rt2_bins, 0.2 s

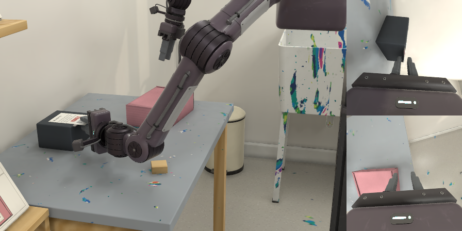R 556 -186 162, 23 11 -97, -7 -99 -13, 36. L 618 291 76, 80 -59 -9, 7 -5 100, 16. Base. Camera -66 1453 576, 32 -88 -34, -94 -34 -2

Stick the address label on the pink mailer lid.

0 128 128 128 128 128 128 171 128 128 128 128 128 128 255 128 128 128
